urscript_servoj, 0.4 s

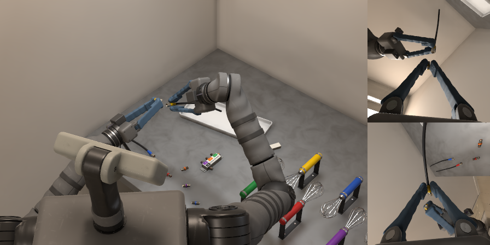R joints 47 28 -21 99 -145 98 73, 660 -137 259, 49 61 -62, -71 -14 -69, 9. L joints 31 15 -38 106 41 -25 30, 629 -80 291, 67 -73 13, 71 58 -40, 8. Camera -781 -170 1515, 73 0 -68, -3 -100 -4
servoj([0.8166, 0.4974, -0.3680, 1.7333, -2.5334, 1.7049, 1.2671]) # right
rq_move(237) # right
servoj([0.5386, 0.2551, -0.6676, 1.8500, 0.7073, -0.4408, 0.5277]) # left
rq_move(239) # left

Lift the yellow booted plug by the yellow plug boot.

servoj([0.7569, 0.4495, -0.2606, 1.7581, -2.5440, 1.6816, 1.4499]) # right
rq_move(255) # right
servoj([0.5485, 0.2168, -0.6787, 1.7959, 0.6476, -0.3908, 0.4794]) # left
rq_move(255) # left
